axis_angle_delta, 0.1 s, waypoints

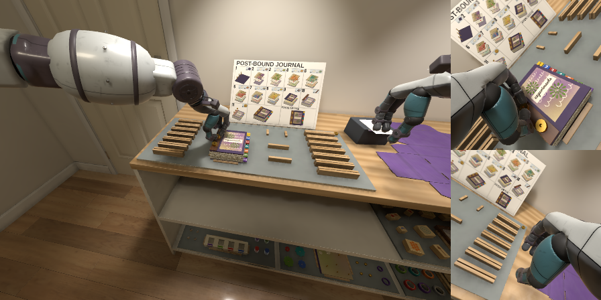R 741 -351 173, 0 0 -100, 100 0 0, 40, tips 22 28 153, 30 88 154, 6 88 154. L 794 146 57, -3 3 -100, -91 41 4, 4, tips 23 -40 132, 27 -73 135, 9 -55 79. Base. Camera 266 16 412, 78 15 -61, 18 -98 0

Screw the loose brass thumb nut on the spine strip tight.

right position: 0.0 0.0 0.0; gripper: 4.1; thumb: 0.0 0.0 0.0; index: 0.0 0.1 0.0; middle: 0.0 0.0 0.0
left position: 0.2 0.0 0.1; rotation: -0.03 0.01 -1.00 16.5; gripper: 0.0; thumb: 0.1 -0.6 -0.2; index: 0.1 0.6 -0.3; middle: 0.0 0.1 0.1
base: 0.0 0.0 0.0
